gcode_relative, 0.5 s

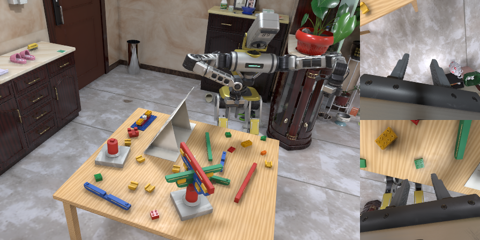R 344 -156 148, 0 0 -100, 13 -99 0, 48. L 501 300 327, 0 0 -100, -58 82 0, 48. Base. Camera 1804 -601 1011, -85 8 -52, 5 100 7

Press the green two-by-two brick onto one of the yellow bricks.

T1 G91 G1 X-0.1 Y0.0 Z-18.1
